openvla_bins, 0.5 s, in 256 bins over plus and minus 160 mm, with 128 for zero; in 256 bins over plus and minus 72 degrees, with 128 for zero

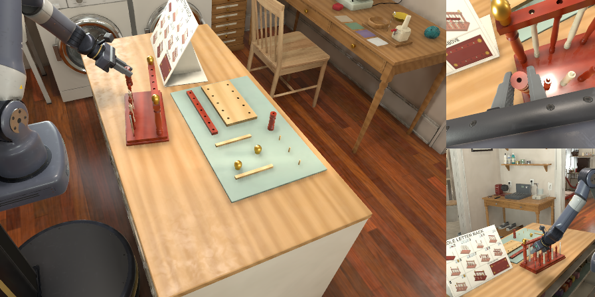R -356 -292 1330, 68 40 61, 20 70 -69, 22. Base. Camera 891, 4 -70 -71

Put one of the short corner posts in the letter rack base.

127 131 132 128 128 128 1 128 128 128
